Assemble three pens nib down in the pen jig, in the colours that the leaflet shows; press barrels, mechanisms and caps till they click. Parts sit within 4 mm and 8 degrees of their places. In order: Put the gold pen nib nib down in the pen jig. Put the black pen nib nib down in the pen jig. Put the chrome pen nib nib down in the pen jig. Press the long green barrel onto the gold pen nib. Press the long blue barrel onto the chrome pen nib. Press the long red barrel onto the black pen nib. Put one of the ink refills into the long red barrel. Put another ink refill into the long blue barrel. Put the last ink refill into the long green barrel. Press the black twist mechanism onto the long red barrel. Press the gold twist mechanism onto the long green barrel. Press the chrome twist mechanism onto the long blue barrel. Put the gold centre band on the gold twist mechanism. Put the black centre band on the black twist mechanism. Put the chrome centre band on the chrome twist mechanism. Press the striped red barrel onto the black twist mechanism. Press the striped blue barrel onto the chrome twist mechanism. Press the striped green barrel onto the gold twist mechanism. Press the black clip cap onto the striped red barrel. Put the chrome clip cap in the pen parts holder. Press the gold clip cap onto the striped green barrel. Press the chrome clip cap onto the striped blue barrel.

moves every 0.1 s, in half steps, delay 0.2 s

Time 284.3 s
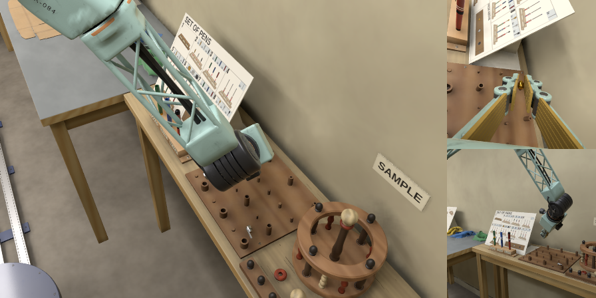C545 R510680433514563576579447530014e425535375

R439462550497426453500
R439466550497426453500
R439472552499428454500
R440476554502426455500
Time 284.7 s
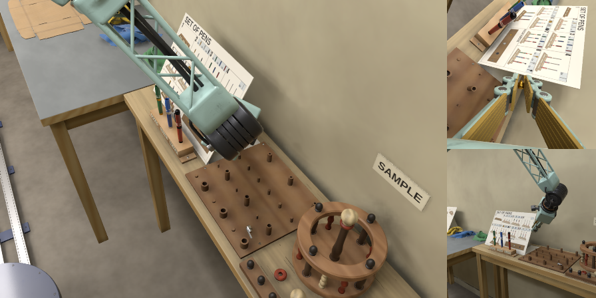C545 R497671443497565576531428562014e421529382

R442478555504426454500
R443482557506426456500
R443486557509426457500
R445488556511426456500
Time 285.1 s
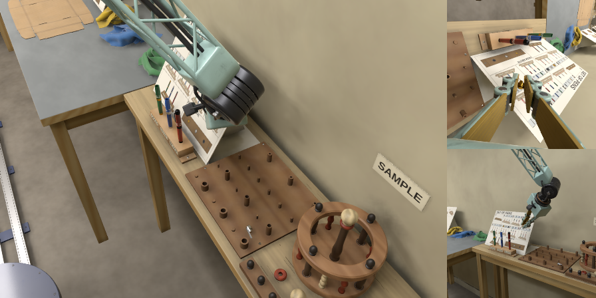C545 R485666455481568571471427562014e418525391

R446490558513426458500
R446492558514426460500
R447496558515426463500
R449498555515426463500
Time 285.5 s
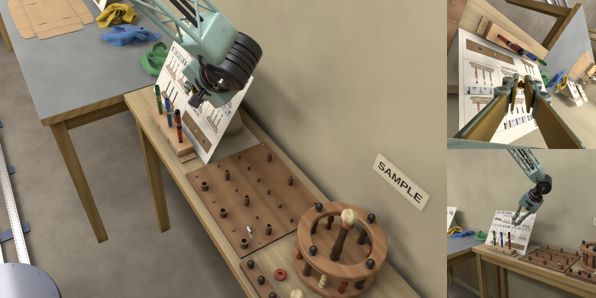C545 R473664467467571563423441526014e415524403

R451502556518426465500
R449504555519426468500
R451508554520424470500
R452508552522424472500
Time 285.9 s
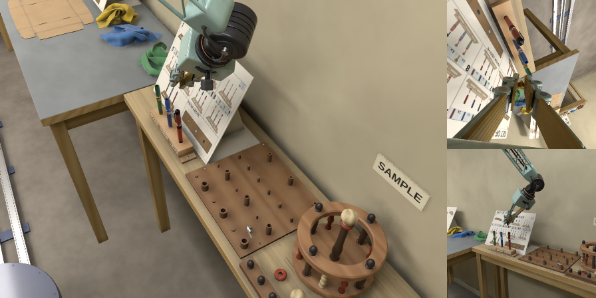C545 R463664479455574550411465473014e413524416

R455512549523424473500
R458516544523428475500
R466518537521438480500
R473518526515450487500
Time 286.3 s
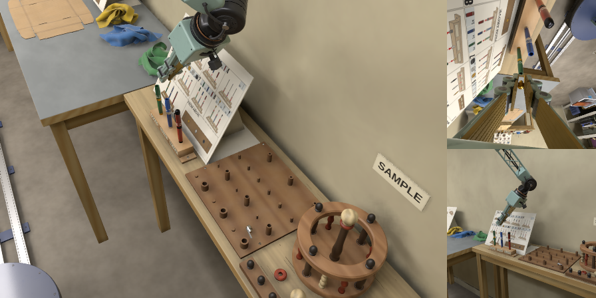C545 R453667489447578535436490424014e411526429

R485516513508472493500
R495514504
hold
R500504500
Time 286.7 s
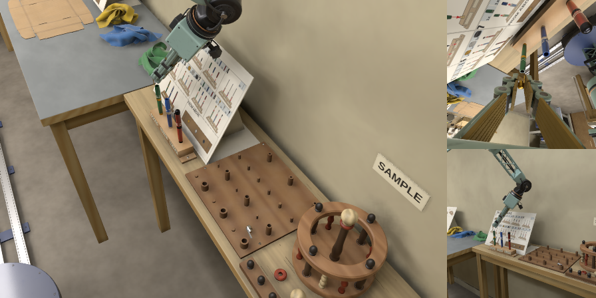C545 R449670493445579527455499410014e411529435

hold
hold
R500512500497504503500
R499526498494508506500
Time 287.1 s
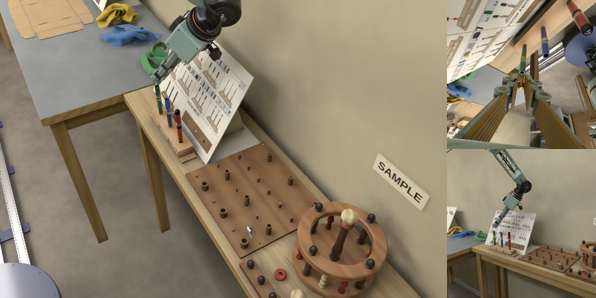C545 R449671493445579528455500411014e411529435

R500534500496506506500
R500532500
R500522500
R500512500
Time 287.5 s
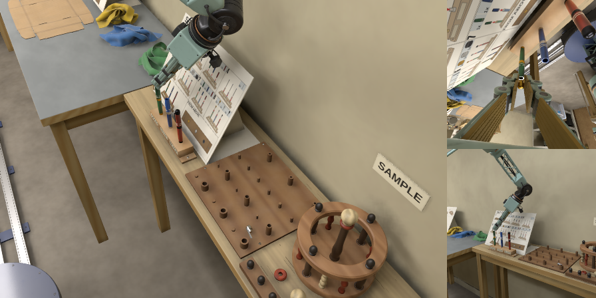C545 R449677492443578527452495413014e415534436

hold
hold
hold
R500504500
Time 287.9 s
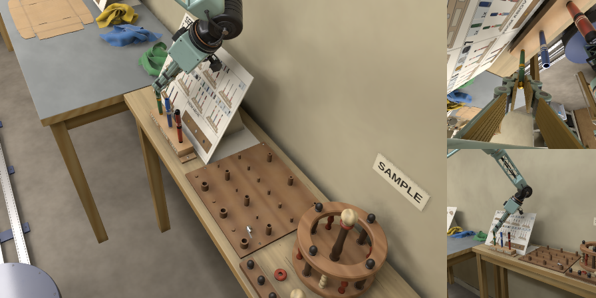C545 R449678492444578527452496413014e415534436

R500506500
R500508500
R498510501
R498514501
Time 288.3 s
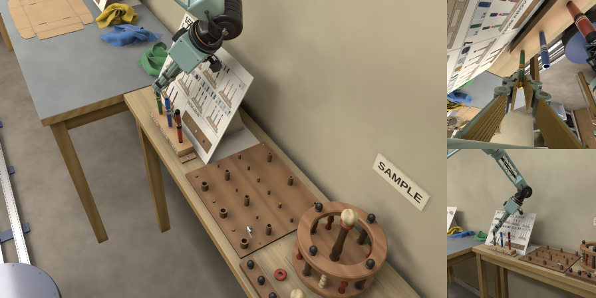C545 R449679492443578527452496413014e416535436

R498516501
hold
hold
hold
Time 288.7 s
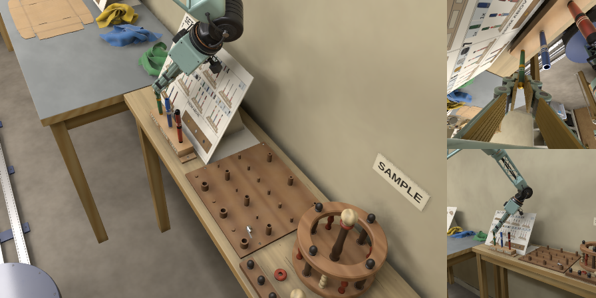C545 R449679493443577528452496413014e416535436

R498508501
R500502500
R500496500
R501492497
R499492498
R500496500
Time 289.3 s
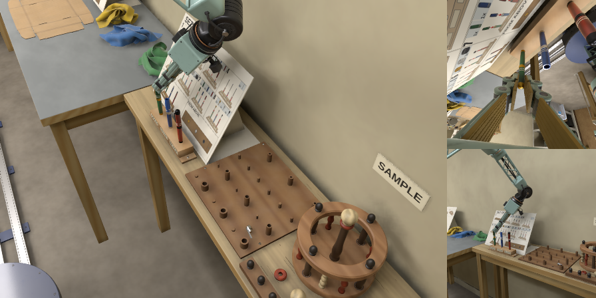C545 R449679493444578528452496413014e415534436

hold
hold
hold
R500502500499500503500
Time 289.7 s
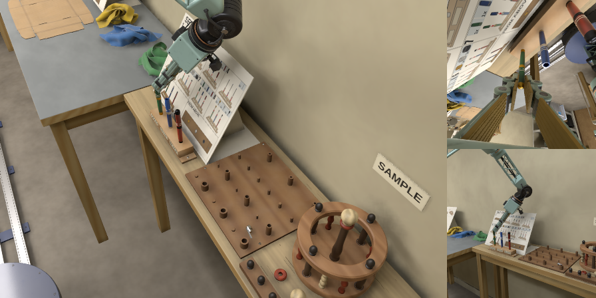C545 R449678493444578527452496413014e415534436

R500504500
R500506500499500504500
R500504500499500504510
R502504499499500503509
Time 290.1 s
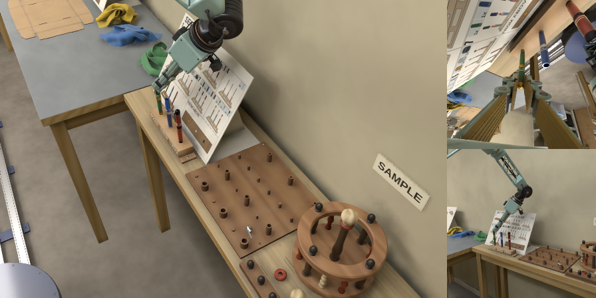C545 R449678493443577527452495413014e416535436

hold
hold
hold
hold
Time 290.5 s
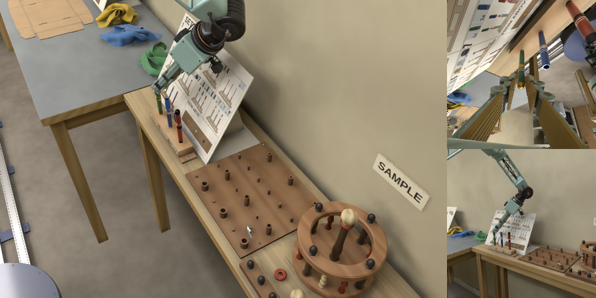C545 R449679492442577527452494413023e417536437

R504492499
R509484495498504501500
R520472479486518503500
R532468462472538503503
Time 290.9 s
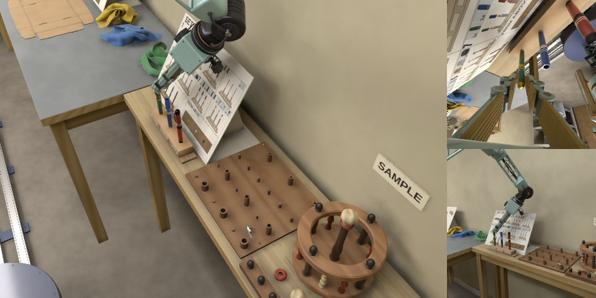C545 R450678492442577527451494413023e416535436

R541468444461554504500
R546474434455564504500
R547482427453570505500
R548488423453572505500
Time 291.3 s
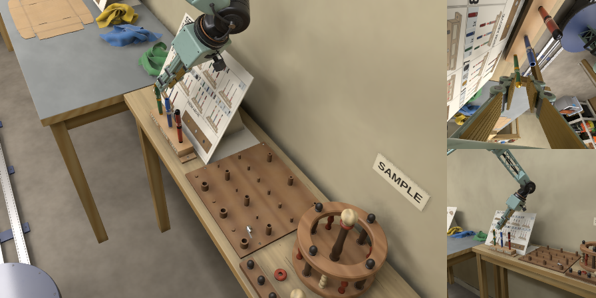C545 R457672483448581527428475435026e414529428

R549492420455574504500
R549496420454574502500
R549500418456574502500
R551504418460576501500
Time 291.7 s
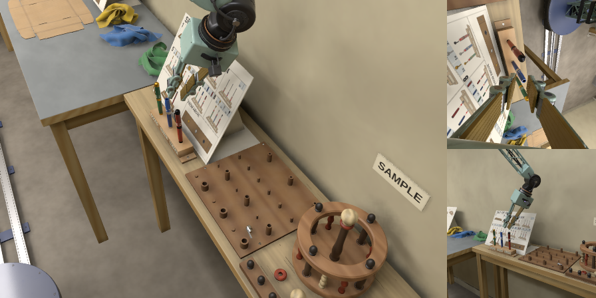C545 R467669467458587525410458493026e412524419

R550510416462578500500
R549512414464578499500
R549514414466578499500
R549518414468580498500
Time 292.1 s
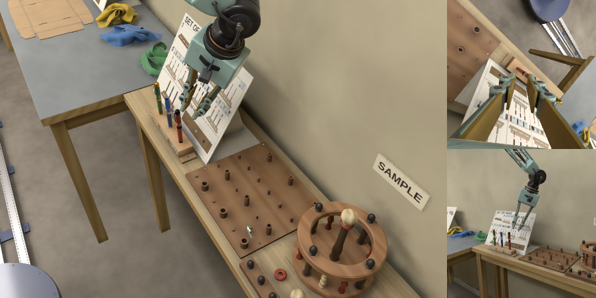C545 R477670449468592521425462554026e412521411

R550522416472580497500
R550526416473582496500
R549530414475582496500
R550534416477582493500
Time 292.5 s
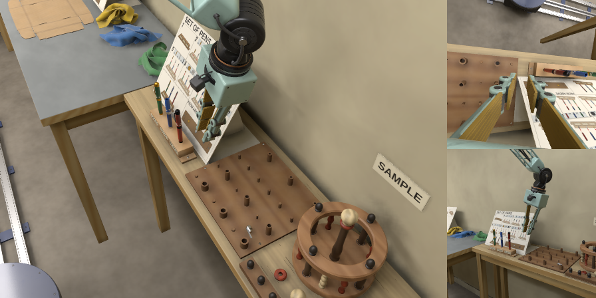C545 R488674431479596517471477593026e413521402

R548538417479582492500
R545542420480582492500
R544550422483582493500
R541556427487580492500
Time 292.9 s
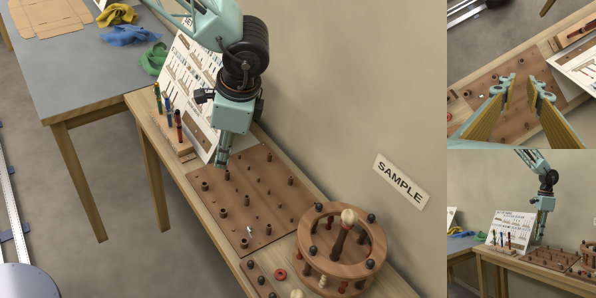C545 R498681413490599512530491595026e416523395

R542560429488580489500
R534562438490574489500
R530562450492564488500
R520552466494546489500
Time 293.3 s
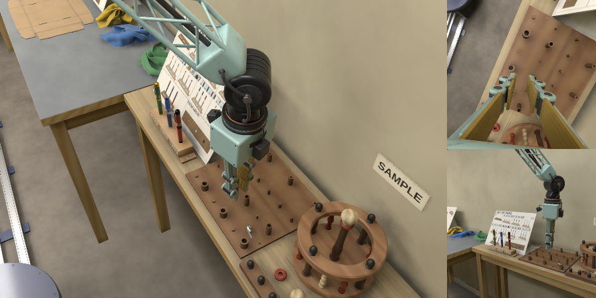C545 R507693398499600507579496562026e421529389

R513536481496530493500
R506518492496514495500
R501506497497504497500
hold
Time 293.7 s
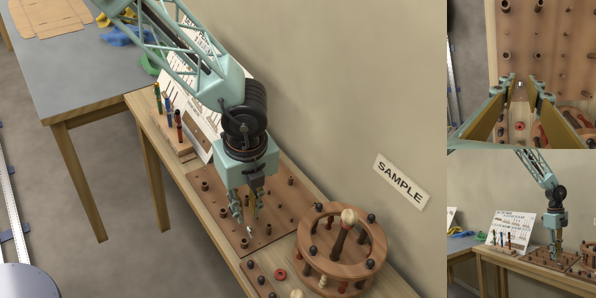C545 R511702391505600504594494535026e424533387

hold
R500514500499500498500
R500528500
R501538502499500498500
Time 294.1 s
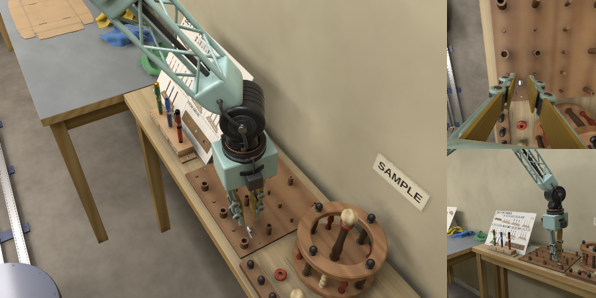C545 R510703391507600503594493534026e424533388

R503534501
R500524500
R500514500
hold
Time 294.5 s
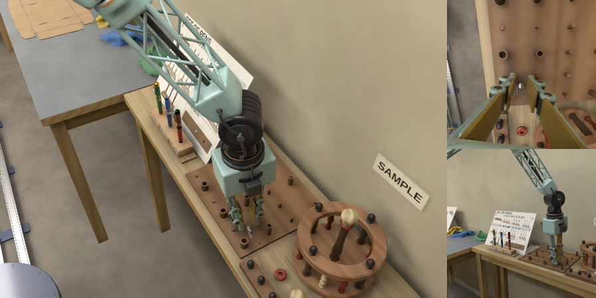C545 R511710391507600503594492534026e427537388

R500502500
hold
R500502500502500499474
hold
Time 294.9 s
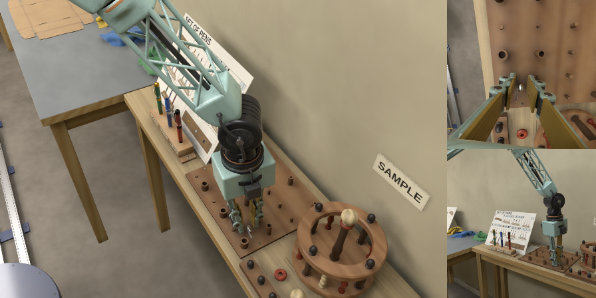C545 R511711391508600503594492534026e427537388

hold
hold
hold
hold
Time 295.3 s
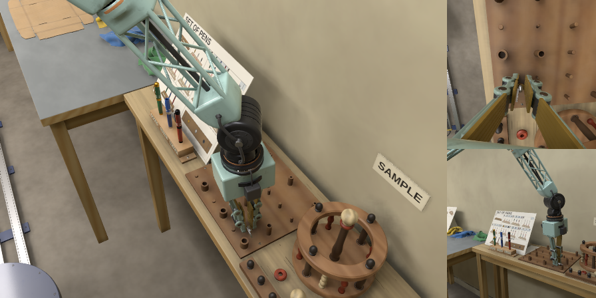C545 R511711391508600504594491534013e427537388

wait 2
R500490500
R500480500
R500462500
R499446503502500499500
R489424516512504498500
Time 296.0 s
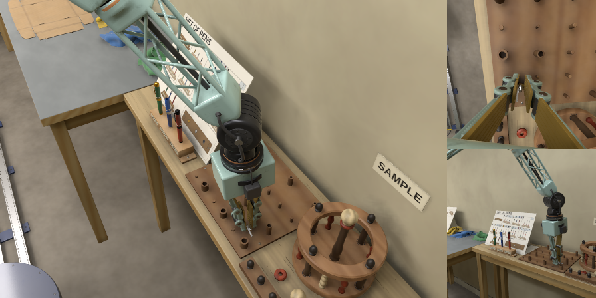C545 R511708391508600504594491534013e425535388

R477408533525510494500
R468408544535514492500
R463420552542514494500
R462436557546514498500
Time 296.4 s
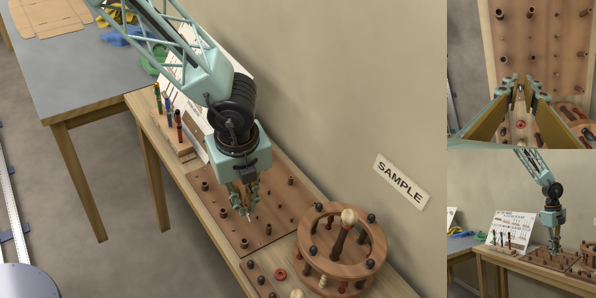C545 R507692396513598513595484528013e414521385

R461442559546512498500
R459448562547512497500
R454454566550512498500
R450458571552512499500
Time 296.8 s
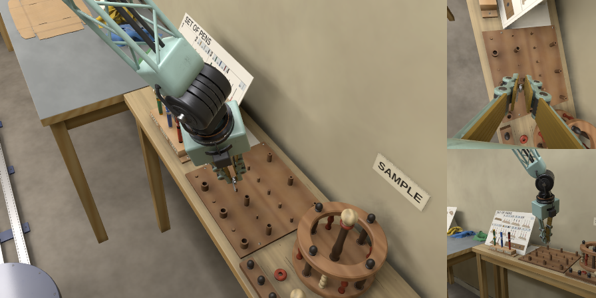C545 R499678408520590538596474512013e404512380

R444460580557512500500
R439464590559512501500
R436470593564512502500
R435476595566508503500
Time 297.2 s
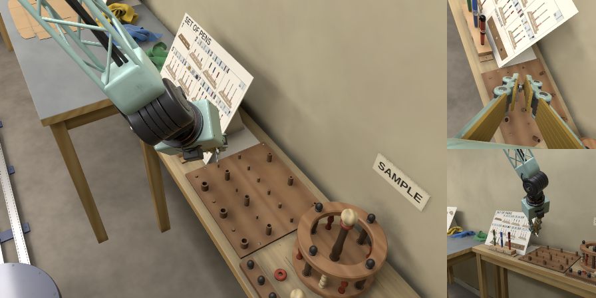C545 R488669424527572564596472492013e401509376

R435480597567506505500
R434488598567502505500
R432494599565500506500
R432502594563500506500
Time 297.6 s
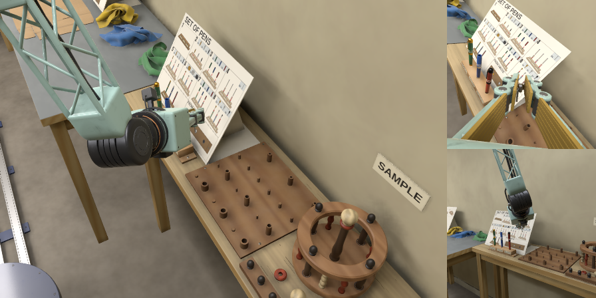C545 R474664445532541585595482474013e412519377

R434510594557498506500
R438516586547496503500
R445524575530496501500
R456528559
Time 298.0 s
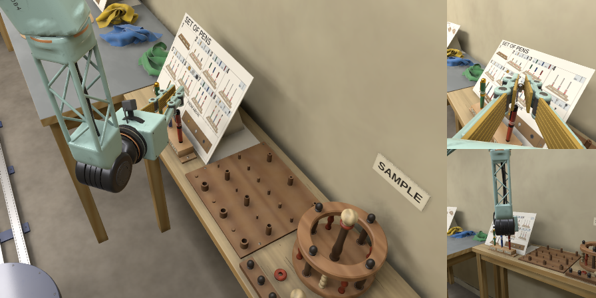C545 R460664465532508594595497468013e431542387

R477526531
R492518509
hold
R500504500
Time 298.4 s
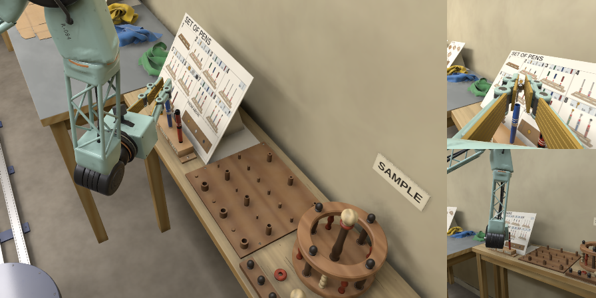C545 R453669475532499595595500468013e437553395

hold
hold
R500500500496490495500
R502506499494480489500
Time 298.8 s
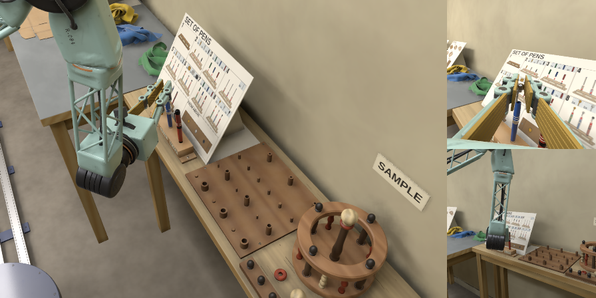C545 R453670475531499595595500469013e437553395

R503518497492480490500
R501530497494488494500
R500530500497496497500
R500526500
